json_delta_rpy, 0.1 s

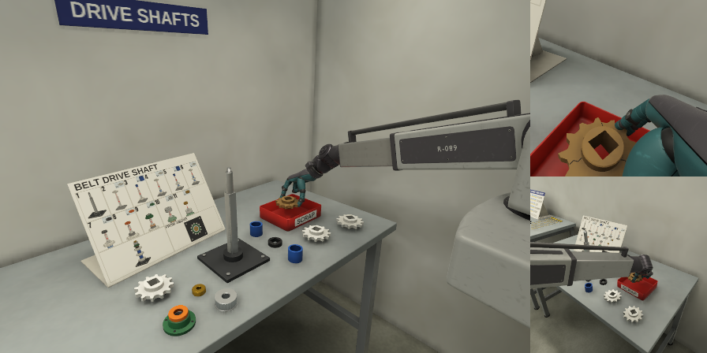R 805 -11 74, -6 37 -93, 99 15 -1, 72, tips 15 5 122, 24 89 123, 6 94 123, -8 29 65, -17 31 57. Base. Camera -82 680 560, 79 -51 -33, -55 -84 -1

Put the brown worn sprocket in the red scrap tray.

{"arm": {"position": {"x": 0.1, "y": 0.2, "z": -10.6}, "grip": 0.61}}
